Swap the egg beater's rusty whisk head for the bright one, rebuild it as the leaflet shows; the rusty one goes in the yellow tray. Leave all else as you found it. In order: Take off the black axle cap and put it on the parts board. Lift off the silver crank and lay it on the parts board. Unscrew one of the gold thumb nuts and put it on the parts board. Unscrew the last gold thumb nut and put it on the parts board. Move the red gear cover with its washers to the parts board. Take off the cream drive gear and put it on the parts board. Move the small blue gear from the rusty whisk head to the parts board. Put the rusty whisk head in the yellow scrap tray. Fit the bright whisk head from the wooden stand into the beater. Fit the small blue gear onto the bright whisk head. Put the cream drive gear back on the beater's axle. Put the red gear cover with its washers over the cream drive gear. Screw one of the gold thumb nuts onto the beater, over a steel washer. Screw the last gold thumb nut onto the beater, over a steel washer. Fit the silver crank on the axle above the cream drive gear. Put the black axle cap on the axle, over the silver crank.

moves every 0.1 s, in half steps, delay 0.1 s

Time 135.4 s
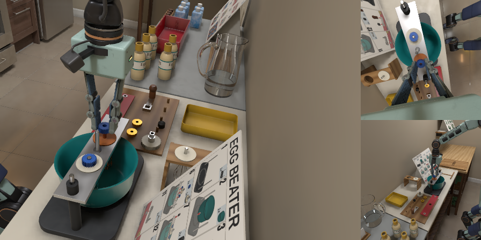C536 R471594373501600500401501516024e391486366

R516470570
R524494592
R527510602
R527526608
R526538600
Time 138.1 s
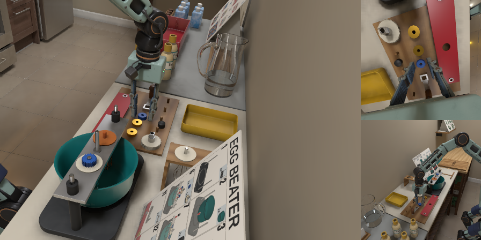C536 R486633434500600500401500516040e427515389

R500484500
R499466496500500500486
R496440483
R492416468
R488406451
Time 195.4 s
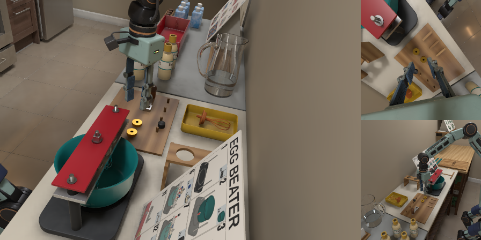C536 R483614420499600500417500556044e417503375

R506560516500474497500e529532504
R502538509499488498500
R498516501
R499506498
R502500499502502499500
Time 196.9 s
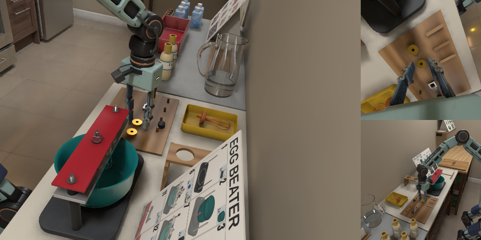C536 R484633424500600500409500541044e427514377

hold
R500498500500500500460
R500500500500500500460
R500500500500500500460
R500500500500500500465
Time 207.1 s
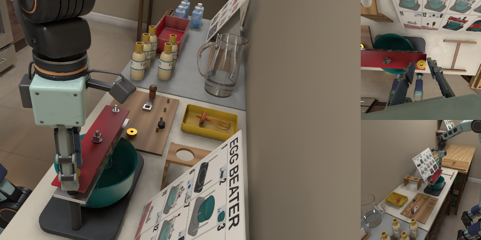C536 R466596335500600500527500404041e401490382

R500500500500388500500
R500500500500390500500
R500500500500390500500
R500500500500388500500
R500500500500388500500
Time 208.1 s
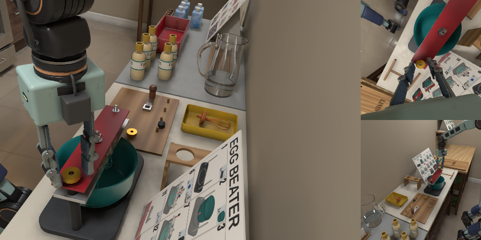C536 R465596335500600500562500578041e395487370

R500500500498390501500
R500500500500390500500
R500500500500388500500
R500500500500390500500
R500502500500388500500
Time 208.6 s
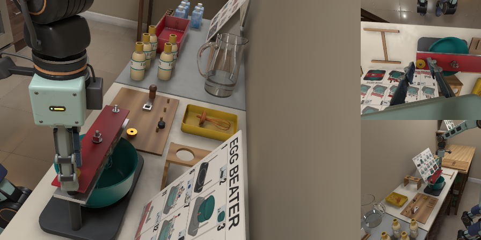C536 R466596335500600500465500594041e392487366

R500502500500386500500
R499500498498388501500
R500500500498388501500
R500500500500388500500
R500500500501388502500
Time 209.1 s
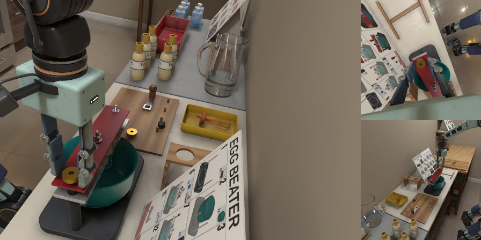C536 R466596335500600500401500515041e391487361

R500500500500388500500
R500500500500388500500
R498500501500390500500
R500500500500396500500
R500500500500420500500
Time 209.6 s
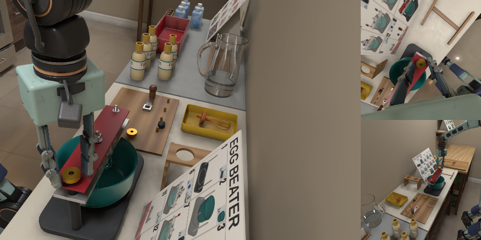C536 R466596335500600500436500423041e389488356

R500500500500446500500
R500502500500458500500
R497504500498460501500e489510465
R498504501501460502500e478522430
R500498497500472500500e478522433
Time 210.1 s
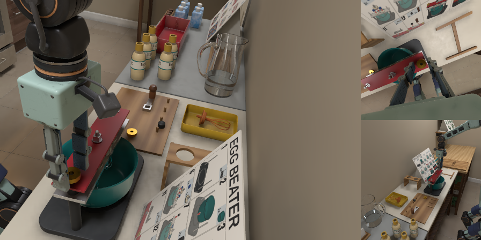C536 R465596335500600500471499404041e387489352

R500496497500488500500
R501498502
hold
R500502500500500500460
hold
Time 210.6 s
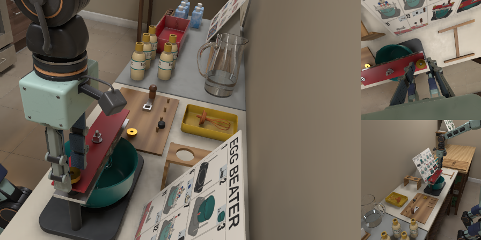C536 R465596335500600500481500402039e385492344

hold
hold
hold
hold
hold
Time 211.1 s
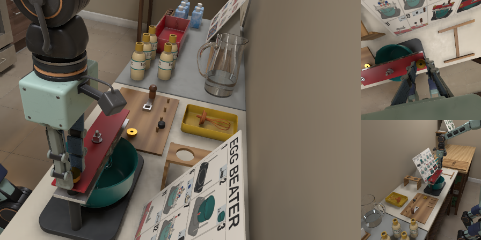C536 R465596335500600500481500402029e385492344

R500500500502530499500
R500500500502574499500
R501500502500602500500
R501500502500610500500
R500500500499614498500
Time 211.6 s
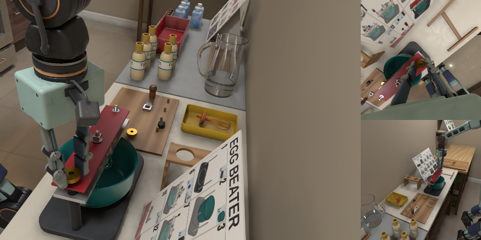C536 R465596335500600500423500436029e386490349

R500498500499610498500
R500498500500612500500
R500498500502610499500
R500498500499612498500
R500498500499612498500
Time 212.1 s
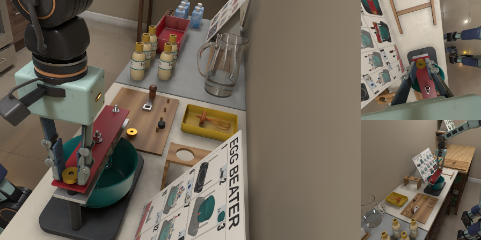C536 R466596335500600500403500523029e388489354

R500498500499612498500
R500498500499612498500
R500498500499612498500
R498498501499612498500
R498498501499610498500
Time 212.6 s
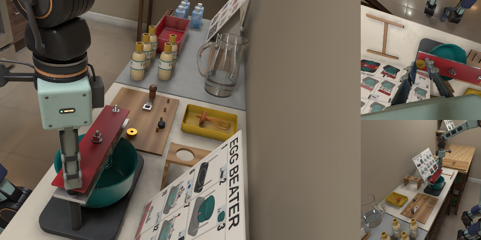C536 R466596335500600500472500596029e390488359

R498498501500612500500
R500498503500612500500
R500498503500612500500
R500498503500614500500
R500498503500612500500
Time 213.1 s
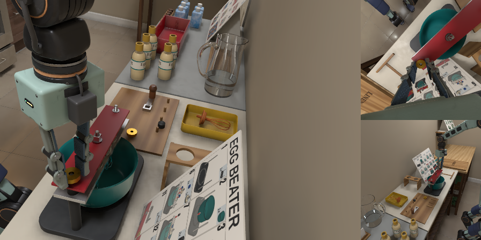C536 R466596335500600500576500565029e393487365

R500498503500612500500
R500498503500610500500
R500498503500612500500e503500510
R501498504500612500500
R501498504502612499500
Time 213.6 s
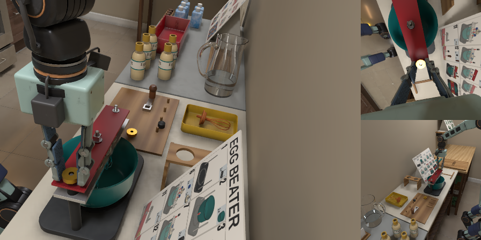C536 R465596335500600500594500467029e394488369

R501498504500612497500
R503498503499612498500
R503498503500612500500
R503498503500610500500
R503498503499612498500
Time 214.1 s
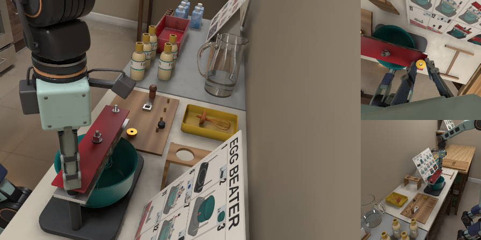C536 R465596335500600500528500404029e396488373

R503498503499594498500
R503498503499566498500
R503498503500546500500
R503498503500540500500e510504518
R503498503500540500500e525512546
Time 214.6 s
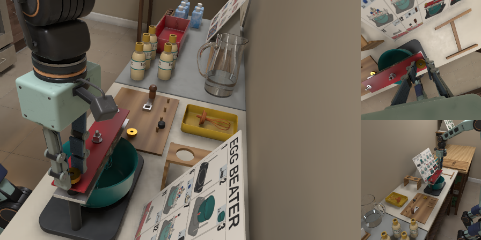C536 R465597335500600500457500410029e399489378

R503498503500536500500e535520567
R503496503499522498500e525516549
hold
hold
R503496503500498500512
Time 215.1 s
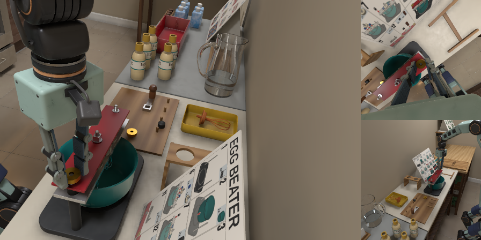C536 R465597335500600500442500419029e404492387

hold
hold
hold
hold
R499502498500470500500
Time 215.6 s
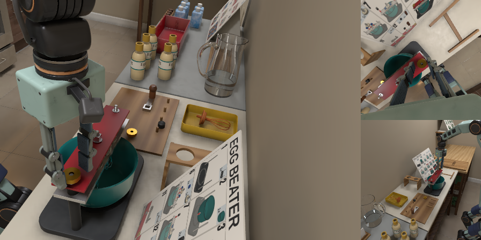C536 R466596335500600500442500418041e404492387

R499502498500426500500
R499500498500398500500
R500500500500390500500
R500500500500386500500
R500498500500386500500
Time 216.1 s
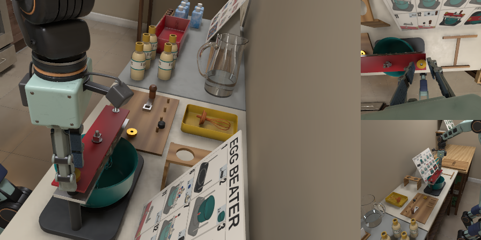C536 R465596335500600500516500401041e401490382

R500500500500390500500
R500500500498388501500
R500500500498388501500
R500500500500388500500
R499500498500388500500
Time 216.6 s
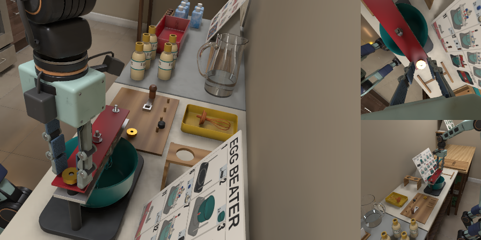C536 R466596335500600500593500464041e398488377

R500500500500388500500
R500500500500388500500
R500500500500386500500
R500500500500388500500
R500500500498388501500
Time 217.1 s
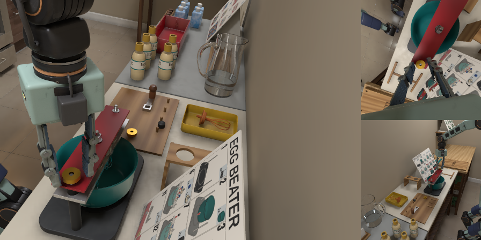C536 R465596335501600500570500571041e395487371

R500500500498390501500
R500500500500390500500
R499500498501388502500
R499500498498388501500
R500502500500390500500
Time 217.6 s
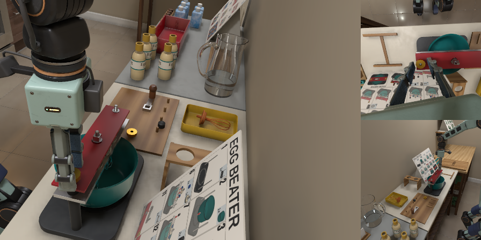C536 R465596335500600500484500599041e393487367

R500500500500388500500
R502500499500388500500
R500500500498388501500
R500500500498388501500
R500500500500388500500
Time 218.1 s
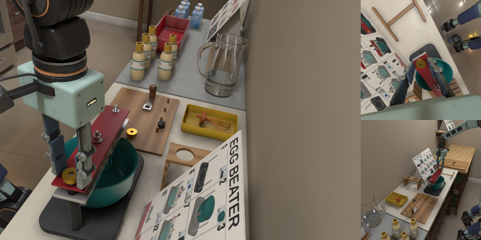C536 R466596335500600500403500526041e391487362

R500500500500386500500
R500500500500388500500
R500500500500388500500
R499500498500388500500
R500500500498408501500
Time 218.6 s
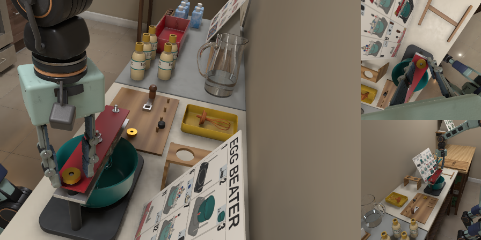C536 R466596335500600500422500437041e389488358

R500502500498436501500
R500502500500452500500
R497502500501458502500e493504479
R498502501501462502500e485514447
R500502500500464500500e476522427
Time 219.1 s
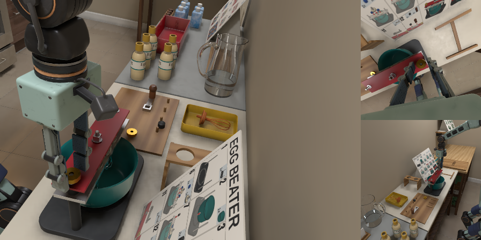C536 R465596335500600500468500405041e388489354

R500498497500480500500
R500498500500494500500
hold
hold
R500500497502500499460
